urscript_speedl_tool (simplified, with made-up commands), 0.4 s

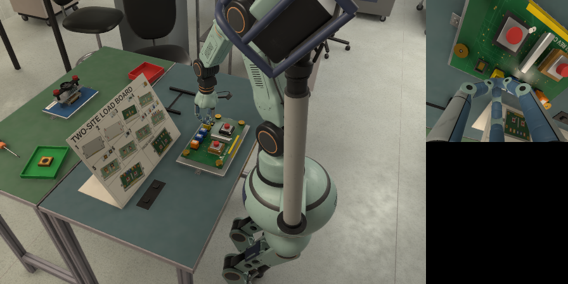R -19 907 1097, 1 100 -1, -40 0 -92, 0, tips 0 -6 146, 5 4 147, -7 3 147. Base. Camera 987, 0 68 73, 100 -1 0

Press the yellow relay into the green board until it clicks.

speedl(in_tool([-0.002, -0.002, -0.037, 0.01, 0.00, 0.05]), a=5)
rq_move(233)
set_thumb([0.000, -0.066, 0.014])
set_index([0.068, 0.041, 0.023])
set_middle([-0.063, 0.037, 0.021])
set_base([0.000, 0.000, 0.000])
